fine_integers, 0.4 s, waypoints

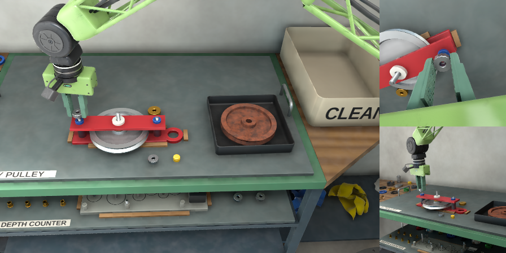R 1057 135 96, -1 0 -100, 97 24 -1, 25. Camera 567 758 775, 21 -70 -68, -94 -33 4
105704,13474,9575,-19325,-24723,73,2482

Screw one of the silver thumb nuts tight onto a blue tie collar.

105726,13281,9484,-18510,-25397,29,0
